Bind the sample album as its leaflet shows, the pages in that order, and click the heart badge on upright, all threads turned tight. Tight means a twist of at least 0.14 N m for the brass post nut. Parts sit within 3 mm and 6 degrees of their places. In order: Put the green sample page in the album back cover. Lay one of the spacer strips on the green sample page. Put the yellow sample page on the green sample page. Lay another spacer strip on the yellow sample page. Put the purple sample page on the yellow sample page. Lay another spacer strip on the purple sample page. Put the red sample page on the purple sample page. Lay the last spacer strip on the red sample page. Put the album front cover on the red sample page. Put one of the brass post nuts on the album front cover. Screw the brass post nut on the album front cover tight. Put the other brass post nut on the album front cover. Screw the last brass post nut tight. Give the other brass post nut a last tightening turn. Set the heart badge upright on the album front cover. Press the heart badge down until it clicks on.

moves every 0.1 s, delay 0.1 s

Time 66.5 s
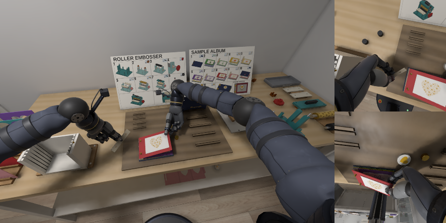C546 R501628339471520406523596514005t515537625i523558625m507557626r490543555l478542551e565576324 L450621328561578485561442447000t515459624i523447626m506447625r490457556l478459551e375576267 E490546

R514501499506482501500i500503500l500499503
R513501499507483501500m499502500r500498507l501498506 L500501500500499500500
R509494501508488501500r500499504l500499503 L503502499498496497500
R505484503509493500500t500498500i500501500m499501500l500500503 L507504498496493494500
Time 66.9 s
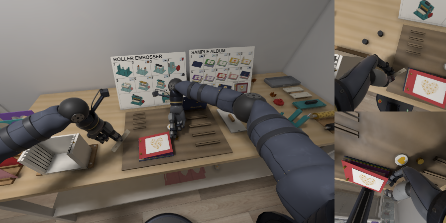C546 R507629338494529405516595528015t515532625i524562625m507562626r490541561l478540556e566573325 L450621328562577486562441448000t515459624i523447626m506447625r490457556l478459551e376576267 E490546

R501472506512500500500r500500502l500500502 L511506498494489492500
R499465508516505501500r500500502 L514508498492486490500
R501467509520507506500i500501500r500500502 L515509497492484488500
R505475508523507510500r500500502l501500501 L515509497492484488500
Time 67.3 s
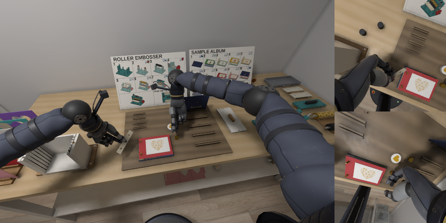C546 R508618342492548413516587547017t515530625i524562625m506563626r490541564l478540558e576564325 L455624327573567491561429465000t515459624i523447626m506447625r490457556l478459551e377580267 E490546

R508481508525506513500e547487485 L515509497492484488500
R508483508525506514500e546489482 L516509497492484488500
R508485507524506514500 L516510496491485488500
R507487506522506513500 L515510496491485489500
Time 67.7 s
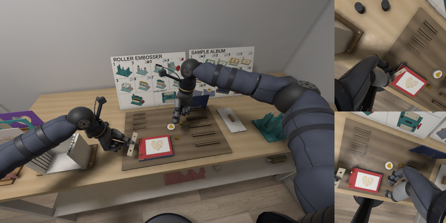C546 R510610346474573437506566574018t515530625i524563625m506563626r490541566l479540559e595559318 L462627326585553502552416488000t515459624i523447626m506447625r490457556l478459551e378586265 E490546

R505490504515504509500 L513508497493486490500
R502496502507502505500 L511506497494488491500
R500499501503500502500 L506504499496493494500
L502502500
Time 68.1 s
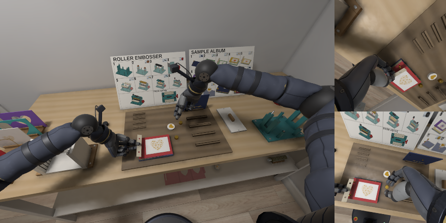C546 R511607348462580453503552586018t515530625i524563625m506563626r490541566l479540559e602560313 L468630326590541514541409506000t515459624i523447626m506447625r490457556l478459551e379590263 E490546

hold
hold
hold
hold
R508499509502499500500 L499503501
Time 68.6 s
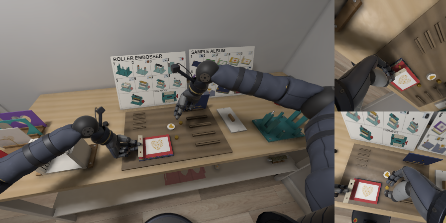C546 R511607348462580454503551586018t515530625i524563625m506563626r490541566l479540559e602560313 L468630326590540515540408507000t515459624i523447626m506447625r490457556l478459551e379590263 E490546

R518497519506498501500 L499505501499499500500
R528495529509497502500 L499506501
R534493535511496502500 L500506501499499499500
R536493538512496502500e516497487 L500507500
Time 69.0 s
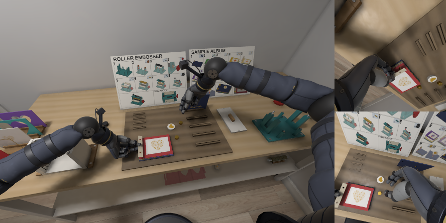C546 R522605360463584462498541591018t515530625i524563625m506563626r490541566l479540559e607560309 L467633326590540515539408509000t515459624i523447626m506447625r490457556l478459551e379591263 E490546

R536493539513496502500 L500507500
R536493539513496502500 L500505500
R537493539513496502500 L500503500
R537493539513496502500
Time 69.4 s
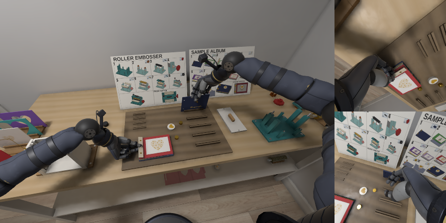C546 R537602377462589475491523597018t515530625i524563625m506563626r490541566l479540559e612560305 L468634326591540515539408509000t515460624i523448626m506448625r490457556l478459551e379592263 E490546

R537495538512496502500
R533500533511497502500
R530505527510497502500
R525515516508498501500e505506494
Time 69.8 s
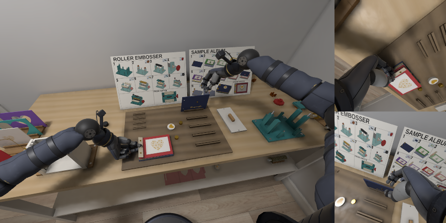C546 R552602392460591488485507599018t515530625i524563625m506563626r490541566l479540559e613562303 L467635326591540515539408509000t515460624i523448626m506448624r490457556l478459551e379592262 E490546

R520522507506499500500e506507493
R513520502504499500500e505506494
R507512501 Lt501484495m500505498
hold
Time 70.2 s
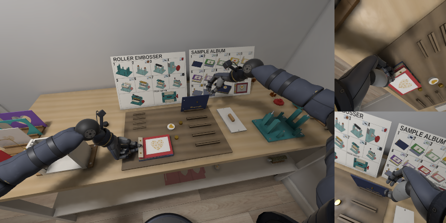C546 R558610394460591493483500599018t515530625i524563625m506563626r490541566l479540559e615565301 L467635326591540515539408509000t515460624i523448626m506448624r490457556l478459551e379592262 E490546

R500502500
hold
hold
R499505499 Lt500488495i499506497m499503498
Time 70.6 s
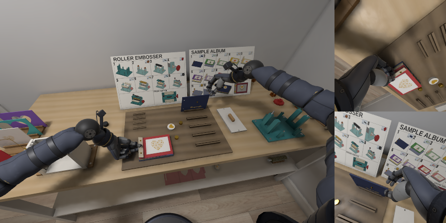C546 R558610394460591493484501599018t515530625i524563625m506563626r490541566l479540559e615565301 L467635326591540515539408509000t515460625i523448626m507448625r490457556l478459551e379592262 E490546

R497511499 Lt500496498i500502499m500501499
R495518499 L500500500t500501500i500499500m500499500
R494521499t500506500i500496500m500495500 L500499499t500502500i500498500m500498500
R494518499m500494500 L496498499t500502500i500496500m500496500
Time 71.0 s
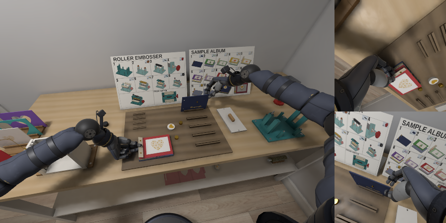C546 R556617394460591493484501599016t515531625i524562625m506562626r490541566l479540559e614567301 L467634326591540515539408509000t515463625i523447625m506448624r490457556l478459551e379591262 E490546

R496512499t500506500i500495500m500494500 L491497498t500503500i500495500m500495500e494492496
R498506499501500500500t500506499i500495500m500494499 L486490498t500505500i500493501m500493501r500502504l501501504
Rt500506500i500495500m500494500 L484483497500501501500i500495500l500501503
Rt500505500i500495500m500495500 L485479499502504503500t500502500r500502507l501502506
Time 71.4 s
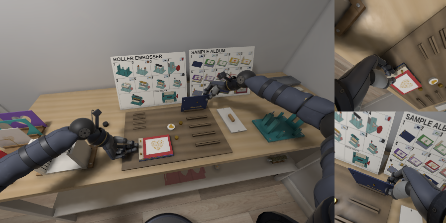C546 R555621394460591493484500599002t515538625i524556626m506555626r490541566l479540559e614569301 L462631325590540515539409509012t515467625i523440626m506440625r490458559l478459554e376588260 E490546

Rt500499500i500495500m500500499 L487478501505509506500r500500504l500501503
Rt500507498i500498499m500497498 L488484503508515511500r500500504l500500503
R500498501t501515494i499496497m500493496r500500498l500500498 L488489505511520515500l500500502
R500492500t502523491i498493496m499490495r500500497 L489492506512522516500r500500502l501501502
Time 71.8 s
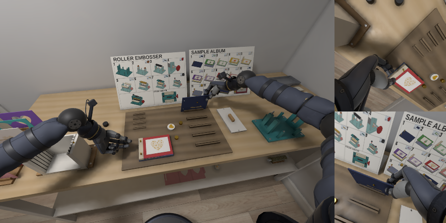C546 R555620394460591493484500599000t515539625i524554625m506554625r490541565l479540559e614569301 L456624326585552502552416489013t515467625i523439625m506439625r490459564l478460558e375582262 E490546

R498484500t502522491i498491496m499489495l500500497 L489493505513523517500r500500502l501500501
R494477499r500500497 L490493504513522517500l501500501
R486474497r500500497l501501498 L490493504512521516500r500501501
R473480495m499490495l501501498 L492495503509516512500
